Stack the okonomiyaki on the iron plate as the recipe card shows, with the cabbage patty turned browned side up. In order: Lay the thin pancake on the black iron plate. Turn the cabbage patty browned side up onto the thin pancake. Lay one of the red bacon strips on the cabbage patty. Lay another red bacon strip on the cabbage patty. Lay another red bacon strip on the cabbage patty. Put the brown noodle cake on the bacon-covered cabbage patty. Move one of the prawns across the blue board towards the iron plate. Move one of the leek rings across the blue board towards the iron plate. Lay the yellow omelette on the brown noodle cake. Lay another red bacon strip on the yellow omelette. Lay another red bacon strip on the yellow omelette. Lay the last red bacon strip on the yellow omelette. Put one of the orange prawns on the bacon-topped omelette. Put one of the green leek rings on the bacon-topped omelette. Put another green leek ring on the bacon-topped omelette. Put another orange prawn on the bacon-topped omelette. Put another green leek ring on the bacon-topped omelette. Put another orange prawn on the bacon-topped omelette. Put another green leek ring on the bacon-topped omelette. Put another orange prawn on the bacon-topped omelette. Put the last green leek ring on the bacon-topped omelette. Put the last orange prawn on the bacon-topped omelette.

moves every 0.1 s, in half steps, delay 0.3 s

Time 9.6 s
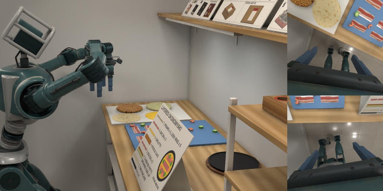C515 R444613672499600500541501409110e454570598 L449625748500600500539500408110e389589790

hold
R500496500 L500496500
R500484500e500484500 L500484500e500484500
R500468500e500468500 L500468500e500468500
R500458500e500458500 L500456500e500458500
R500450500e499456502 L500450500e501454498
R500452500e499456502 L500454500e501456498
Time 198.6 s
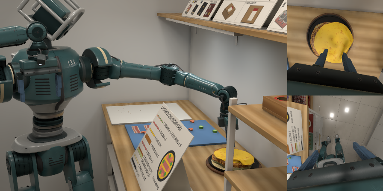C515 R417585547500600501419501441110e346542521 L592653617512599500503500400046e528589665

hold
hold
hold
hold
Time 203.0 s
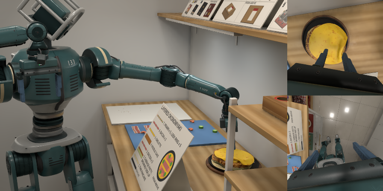C515 R417585547500600501419501441110e346542521 L593654613512599498481500402046e529590661

hold
hold
hold
hold
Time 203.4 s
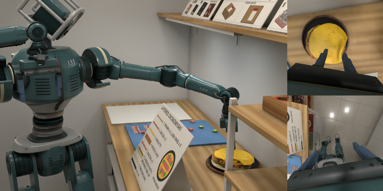C515 R417585547500600501419501441110e346542521 L593653613512599498481500402046e529590661

hold
hold
hold
hold
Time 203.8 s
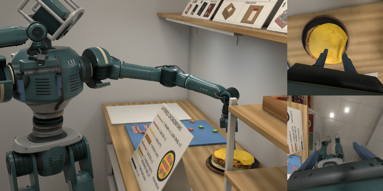C515 R417585547500600501419501441110e346542521 L593653613512599498481500402046e529590661

hold
hold
hold
hold
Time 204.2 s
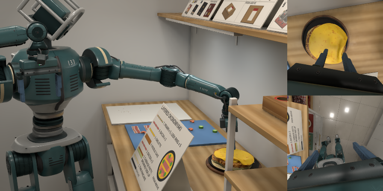C515 R417585547500600501419501441110e346542521 L593654613512599498481500402046e529590661

hold
hold
hold
B500500501
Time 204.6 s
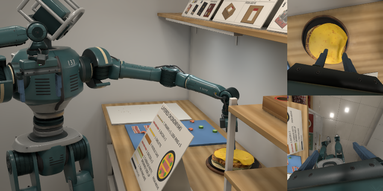C515 R417585547500600501419501441110e346542521 L593654613512599498481500402046e529590661

B504497510
B510493527
B517489544
B522487555
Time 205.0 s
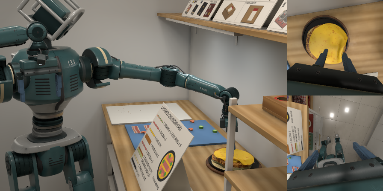C515 R418585546500600501420501441110e347542520 L593653615512599498483500402046e528590662

B524486560
B523486559
B520487551
B514491537
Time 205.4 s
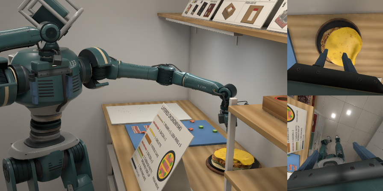C515 R432585540500600501430501429110e367542503 L595653635512599500498500400046e523590672

B507495519
hold
hold
hold
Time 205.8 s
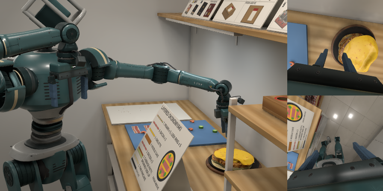C515 R444585537500600501439501421110e383542493 L594654650512599501510500401046e518590678

hold
hold
hold
hold
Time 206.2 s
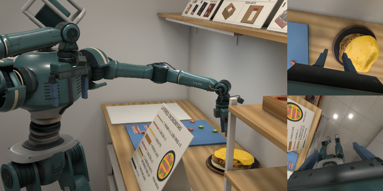C515 R443585537500600501439501421110e382542493 L593654650512599501510500400046e518590678

hold
hold
hold
hold
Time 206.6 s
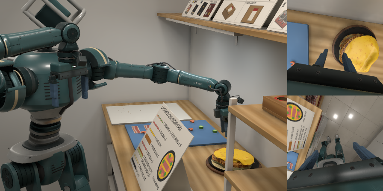C515 R443585537500600501439501421110e382542493 L593654650512599501510500400046e518590678

L499500502
L499498510500496500500
L499494527501492498500
L498490545503488497500
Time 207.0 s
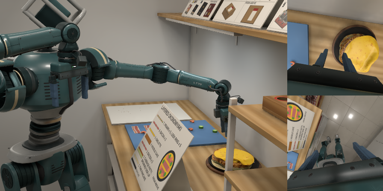C515 R443585537500600501439501421110e382542493 L593653650512599501510500400046e518590678

L497486562503482497500
L493486575503476497500
L485484589504472495500e473474557
L477484602504468495500e465470563
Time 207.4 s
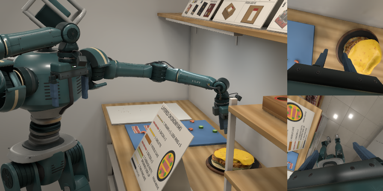C515 R443585537500600501439501421110e382542493 L593651659514599504519501402046e516588684

L466484611502464494500
L454488618502460494500
L443492621501456496500
L431496620501454498500
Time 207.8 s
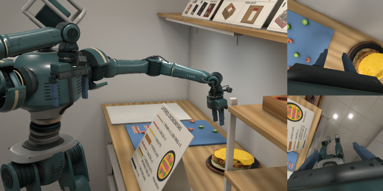C515 R443585537500600501439501421110e382542493 L588648681516598510543502410046e508583698

Re500500500 L417502618499454498500e423480565
L404508610496452499500e413484565
L395514599494450500500e409492557
L388520587493450502500e407496548
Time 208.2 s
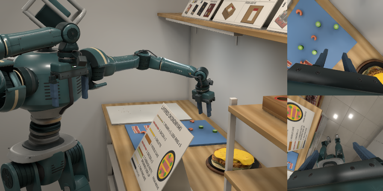C515 R443585537500600501439501421110e382542493 L572647708514598515571500430046e492578714

L384524571493450502500e406494540
L382526556491452502500e403498533
L384530542489454503500e404500525
L390530527489458503500e412502517
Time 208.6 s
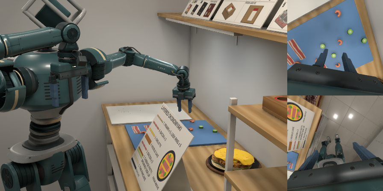C515 R443585537500600501439501421110e382542493 L548652727508599514592498462046e471577725

L400528515489462503500e420506511
L411526506489466503500e430506505
L423524501491470504500e435508502
L437520496493474504500e448508500
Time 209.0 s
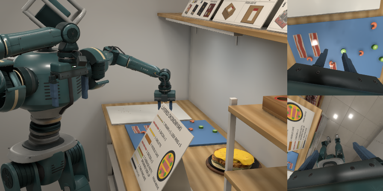C515 R443585537500600501439501421110e382542493 L523658734503600508600497494046e451577729

L452516493493480502500e461506497
L466510495494486500500
L480506496
L494502498499498502500
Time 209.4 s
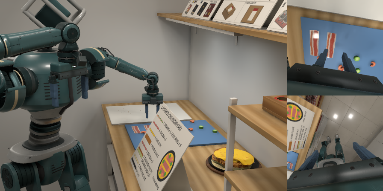C515 R443585537500600501439501421110e382542493 L509663733500600501599499514046e440579729

L500500500
hold
hold
hold
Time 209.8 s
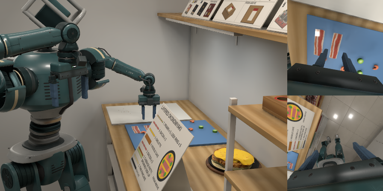C515 R443585537500600501439501421110e382542493 L506664732500600500598500517046e438579728

hold
hold
hold
hold
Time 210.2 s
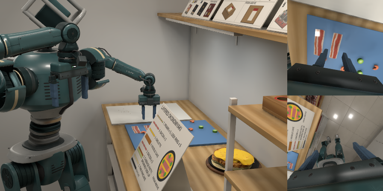C515 R443585537500600501439501421110e382542493 L506664732500600500598500517046e438579728

hold
hold
hold
hold
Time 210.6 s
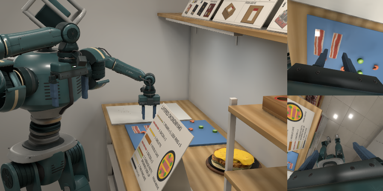C515 R443585537500600501439501421110e382542493 L506664732500600500598500517046e438579728

hold
hold
hold
hold
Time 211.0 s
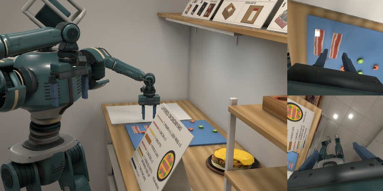C515 R443585537500600501439501421110e382542493 L507664732500600500598500517046e438579728

hold
hold
hold
hold
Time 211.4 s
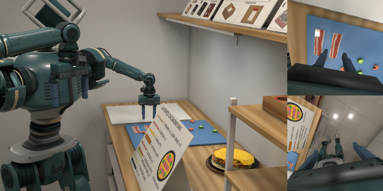C515 R443585537500600501439501421110e382542493 L507664732500600500598500517046e438579728

L501526498500498500500
L502550499500496500500
L502556499e515530500
L502552499501498498500
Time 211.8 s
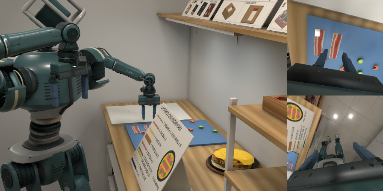C515 R443585537500600501439501421110e382542493 L506666732500600500598500518046e439579728

L501540498
L500526500
L500512500
L500504500
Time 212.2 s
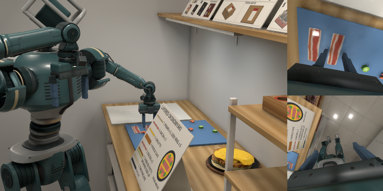C515 R443585537500600501439501421110e382542493 L507677732500600500598500520046e442585728

hold
L500504500500500500460
L500504500500500500460
L500504500500500500460
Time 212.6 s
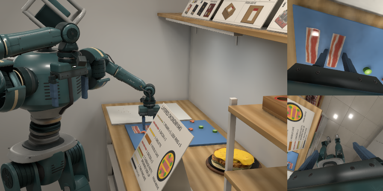C515 R443585537500600501439501421110e382542493 L507678732500600500598500520046e442585728

L500504500500500500490
L498504501500500500490
L501504502500500500490
L501504502500500500490
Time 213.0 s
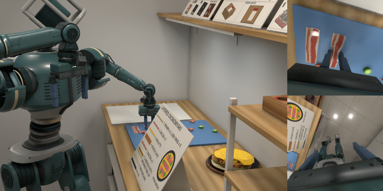C515 R443585537500600501439501421110e382542493 L507678731500600500598500519023e442585728

L500504500500500500493
L500504500500500500494
hold
hold
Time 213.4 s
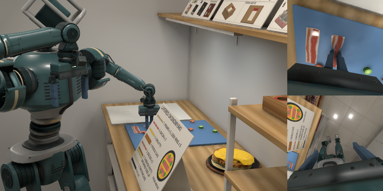C515 R443585537500600501439501421110e382542493 L507678732500600500598500519004e442585728

hold
hold
hold
hold
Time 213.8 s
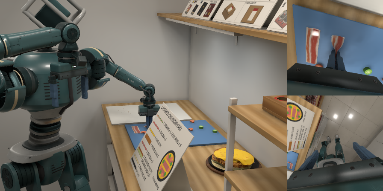C515 R443585537500600501439501421110e382542493 L507678732500600500598500519004e442585728

hold
hold
hold
hold
